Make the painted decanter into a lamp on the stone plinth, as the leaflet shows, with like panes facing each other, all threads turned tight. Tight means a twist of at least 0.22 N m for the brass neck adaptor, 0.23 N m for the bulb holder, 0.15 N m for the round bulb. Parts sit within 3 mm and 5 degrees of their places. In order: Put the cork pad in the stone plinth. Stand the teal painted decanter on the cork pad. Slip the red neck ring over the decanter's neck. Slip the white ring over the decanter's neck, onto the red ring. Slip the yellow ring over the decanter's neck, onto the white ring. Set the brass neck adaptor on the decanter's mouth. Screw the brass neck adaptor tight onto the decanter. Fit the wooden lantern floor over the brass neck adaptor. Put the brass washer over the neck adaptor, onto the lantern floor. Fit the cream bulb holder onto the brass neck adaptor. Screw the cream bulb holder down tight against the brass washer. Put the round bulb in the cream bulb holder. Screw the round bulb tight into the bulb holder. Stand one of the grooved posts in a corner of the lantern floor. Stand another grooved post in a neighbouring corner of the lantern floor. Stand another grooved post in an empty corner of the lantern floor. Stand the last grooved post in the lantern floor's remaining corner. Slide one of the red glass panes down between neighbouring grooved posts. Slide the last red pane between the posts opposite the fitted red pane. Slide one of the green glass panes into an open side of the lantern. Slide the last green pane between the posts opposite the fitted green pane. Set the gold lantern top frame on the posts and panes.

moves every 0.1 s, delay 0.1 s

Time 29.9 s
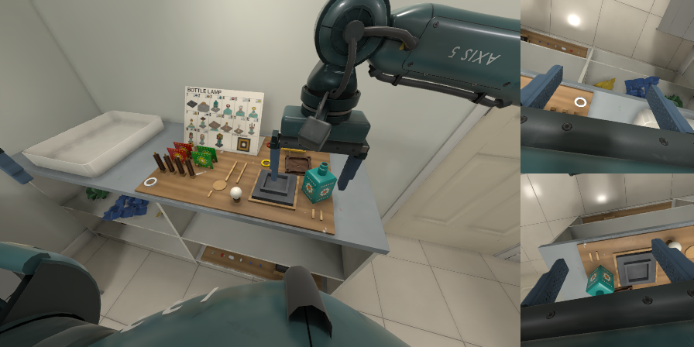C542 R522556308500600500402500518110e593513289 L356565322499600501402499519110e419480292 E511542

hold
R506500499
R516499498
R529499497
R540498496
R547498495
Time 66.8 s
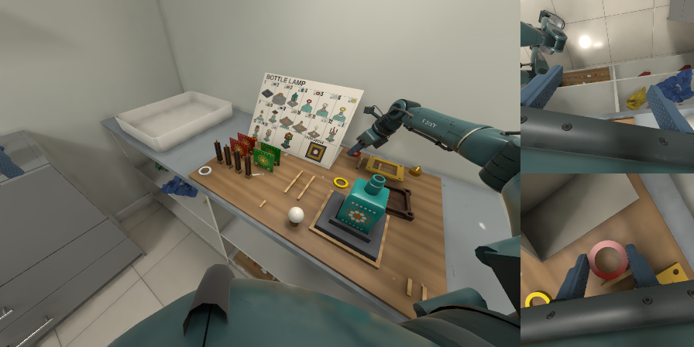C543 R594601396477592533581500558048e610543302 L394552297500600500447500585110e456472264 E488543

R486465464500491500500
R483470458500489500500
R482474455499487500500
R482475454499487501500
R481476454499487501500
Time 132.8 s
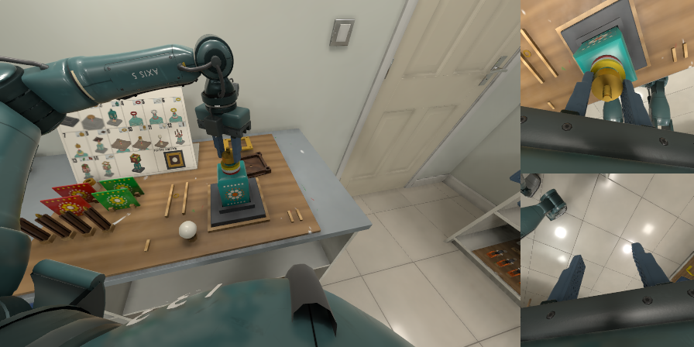C543 R606552298500600500563500577062e634528235 L480567341500600500587500451037e410522315 E512543

L500501500500552499500
L500501500501552500500
L500501500501551499500e500501500
L500501501500551499500
L500501501500551500500
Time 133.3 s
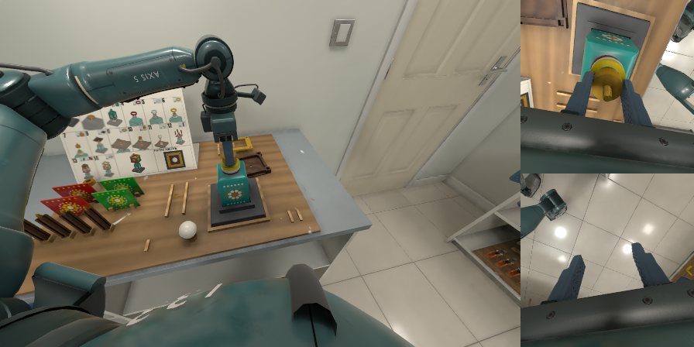C543 R606552298500600500563500577062e634528235 L480567341500600500511500401037e410524315 E512543

L500501500501552500500
L499501500501551499500
L499501501500552499500
L500501501500552500500
L500501500501551500500e500500500
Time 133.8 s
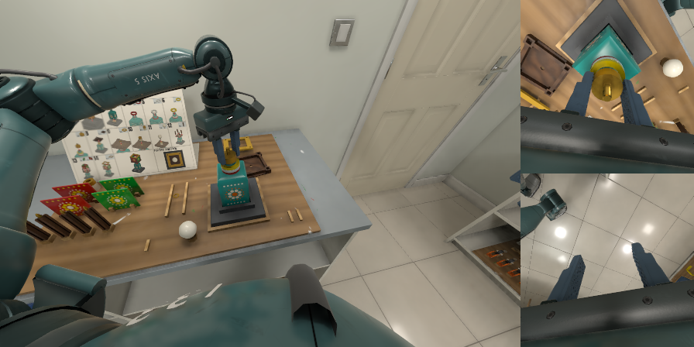C543 R606552298500600500563500577062e634528235 L480567341500600499426500433037e410526316 E512543

L500501500501551499500
L500501501501551499500
L500501501501551500500
L500501501501551500500
L500501500501552500500
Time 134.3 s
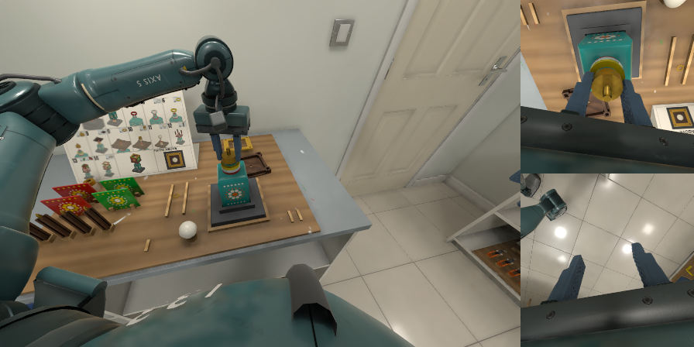C543 R606552298500600500563500577062e634528235 L480567341500600500402500520037e411528316 E512543

L500501500500552500500
L500501501500544500500
L500501501500524500500
hold
hold
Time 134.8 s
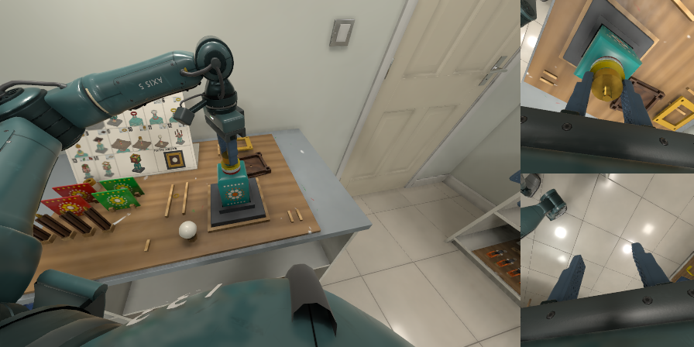C543 R606552298500600500563500577062e634528235 L480568341500600500445500583037e411530317 E512543

L500501500500500500511
hold
hold
hold
hold
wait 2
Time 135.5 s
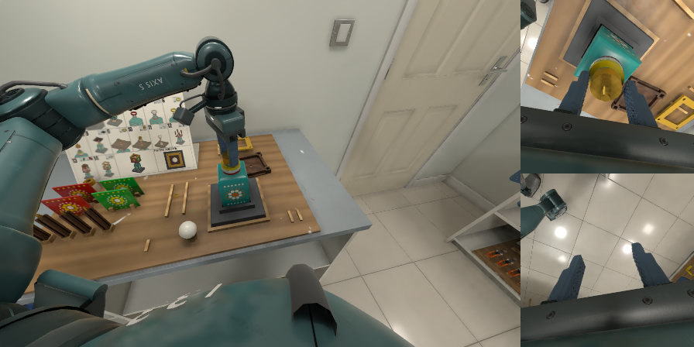C543 R606552298500600500563500577062e634528235 L480568341500600500445500584048e411530317 E512543

hold
L500499500500498500500
L500499500500483500500e499495499
L500500500500463500500
L500500500500452500500
L500500500500449500500
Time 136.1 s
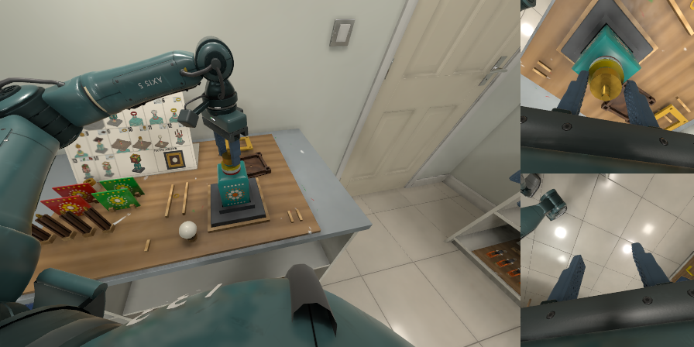C543 R606552298500600500563500577062e634528235 L480568341500600500425500567048e411529317 E512543

L500500500500449500500
L500500500499449500500e500494499
L500500500499448500500
L500500500500448500500
L500500500500449500500
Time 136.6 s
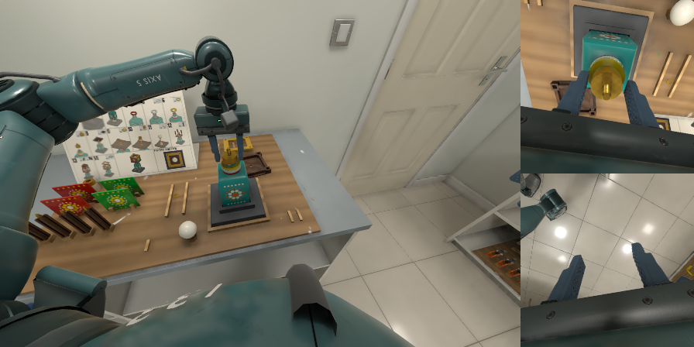C543 R606552298500600500563500577062e634528235 L480568341500600500405500469048e410527316 E512543

L500500500500449500500
L500500500499449500500
L500500500499449500500e500494499
L500500500500449501500
L500499500500448501500
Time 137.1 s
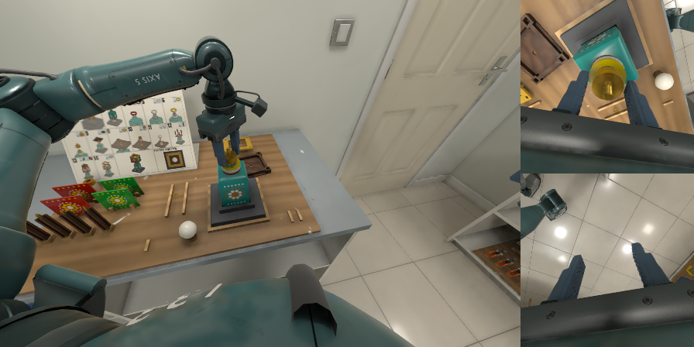C543 R606552298500600500563500577062e634528235 L480568341500600499460500408048e410525316 E512543

L500500500499449500500
L500500500500449500500
L500500500500449500500
L500500500500449500500e499493498
L500500500499449500500
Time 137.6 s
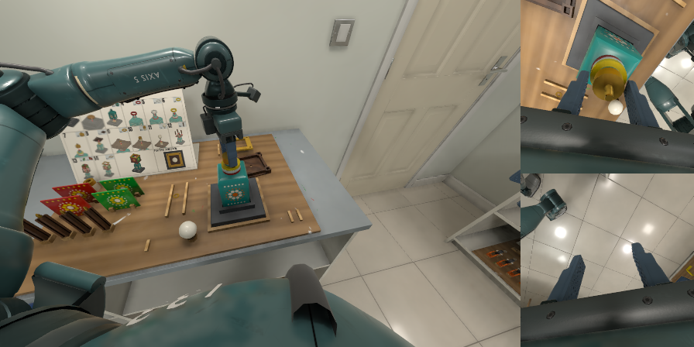C543 R606552298500600500563500577062e634528235 L480568341500600500552500414048e410524315 E512543

L500500500499450500500
L500500500500466500500
L500500500500486501500
L500500500500497501500
L500500500500500500460
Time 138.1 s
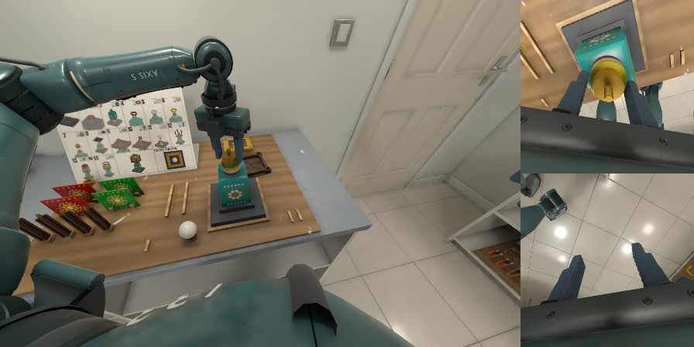C543 R606552298500600500563500577062e634528235 L480568341500600500594499466048e410522315 E512543

L500500500500500500460
L500500500500500500460
L500500500500500500490
L500500500500502500490
L500500500500518500490
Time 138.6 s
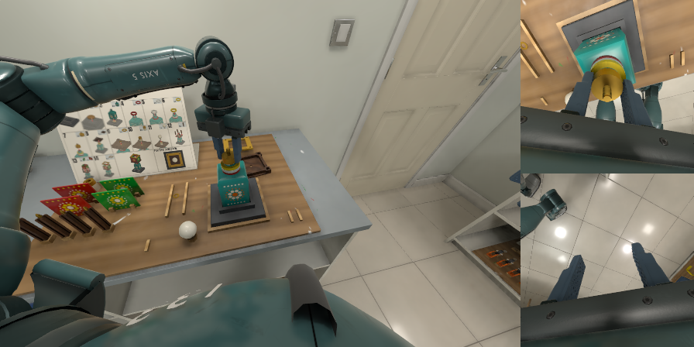C543 R606552298500600500563500577062e634528235 L480568341500600500594500467037e410522315 E512543

L500500500500539500500
L500500500500551499500
L500500500500553499500e499502500
L500501500501553499500
L500501500501553500500
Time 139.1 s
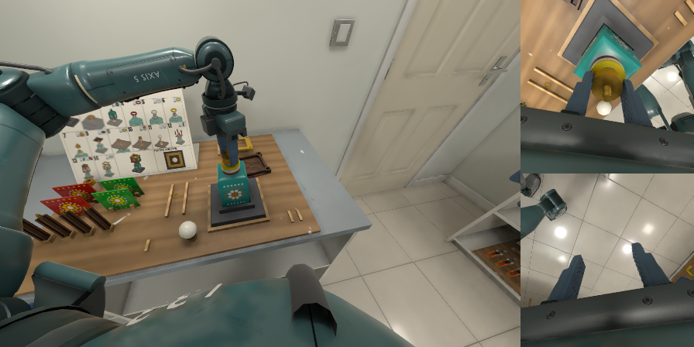C543 R606552298500600500563500577062e634528235 L480568341500600499553499415037e410523315 E512543

L500501500500554500500
L499500501500553500500
L499501500500554499500
L499501500501554499500e500502500
L500501500501553500500
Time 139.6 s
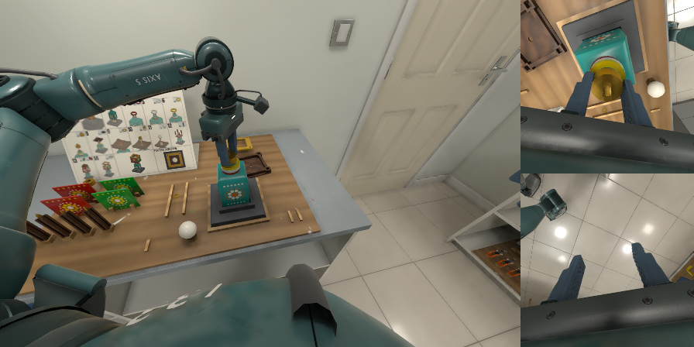C543 R606552298500600500563500577062e634528235 L480568341500600499459500409037e410526316 E512543

L500501501501553500500
L500501501500554500500
L500501501500554500500
L500501500501554500500
L500501500501553499500e500501500
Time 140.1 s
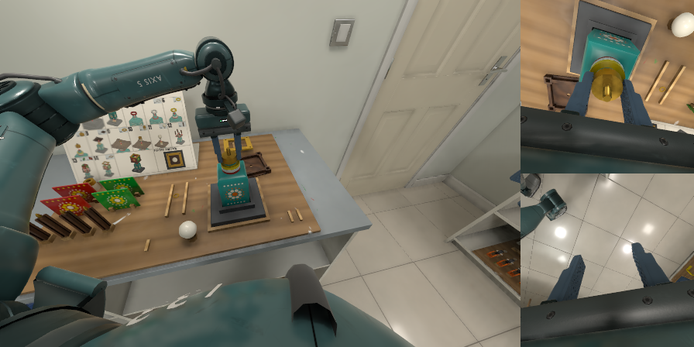C543 R606552298500600500563500577062e634528235 L480568341500600499401500484037e411528316 E512543

L500501501501547499500
L500500501500539500500
L500500500500529500500
L500500500500520500500
L500500500500511500500
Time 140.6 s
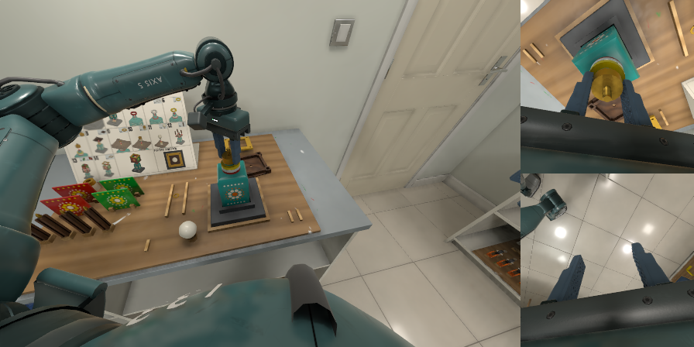C543 R606552298500600500563500577062e634528235 L480568341500600500418500557037e411529316 E512543

hold
hold
L500500500501502500514
hold
L500500501500501500500
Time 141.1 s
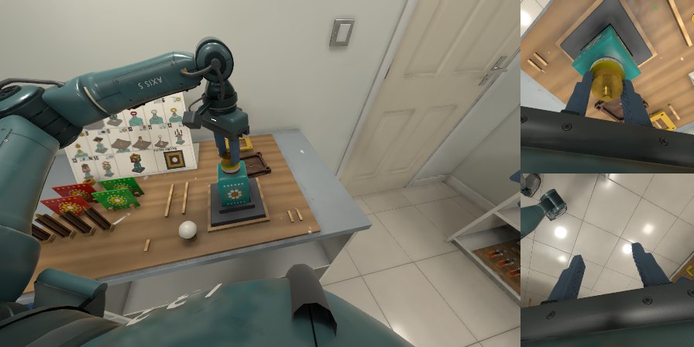C543 R606552298500600500563500577062e634528235 L480568341500600500424500564039e411529316 E512543

hold
L500500500
L500492499
L500481500
L500474503500499500500
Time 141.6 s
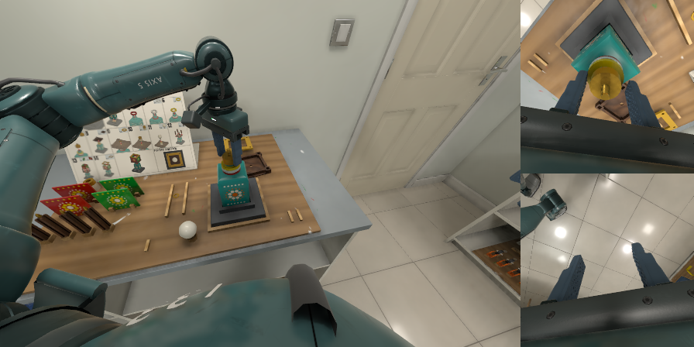C543 R606552298500600500563500577062e634528235 L480567341500600500424500565051e411529316 E512543

L500474507500497500479e504482499
L499482512500492500500e504484499
L499493517500486500500
L499506523500482500500
L499516528500480500500
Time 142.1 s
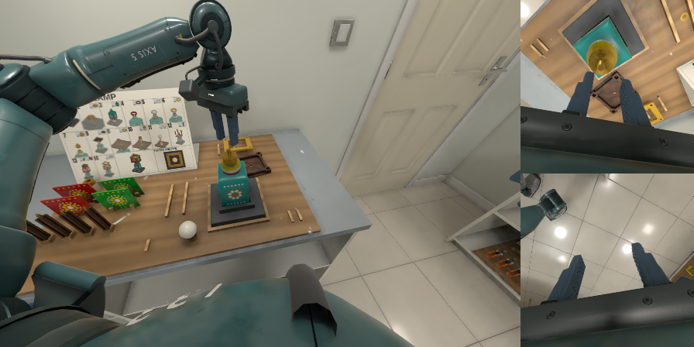C543 R606552298500600500563500577062e634528235 L480557346500600500417500556030e413522317 E512543

L499528530500478500500
L499537531500477500500
L499542531500477500500
L498543531501478500500
L499543531501478500500
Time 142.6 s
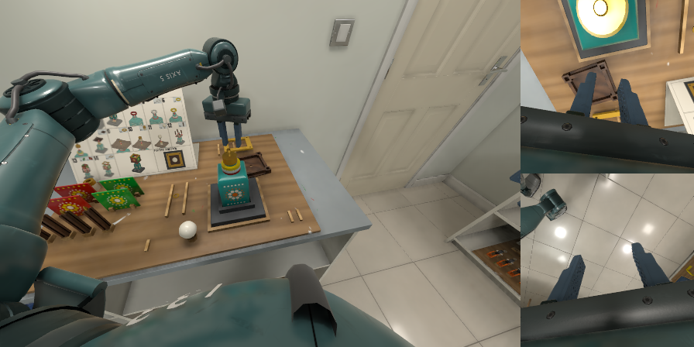C543 R606552298500600500563500577062e634528235 L479572361500600499402500518030e418529320 E512543

L499544532500477500500
L499542531500477500500
L498540529501479501500
L499532523501483501500
L500522516501488500500
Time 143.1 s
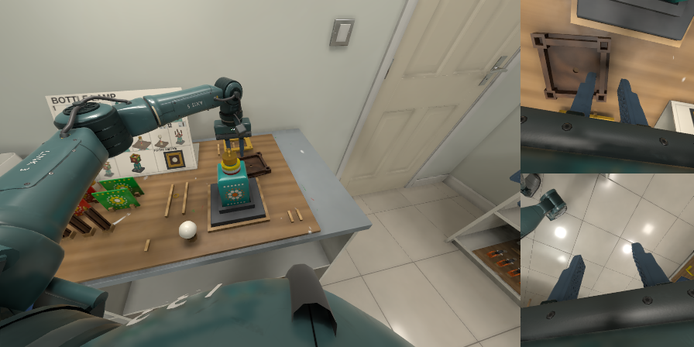C543 R606552298500600500563500577062e634528235 L478594378499600500402499478030e427538323 E512543

L500512509501493499500
hold
hold
hold
L500500501
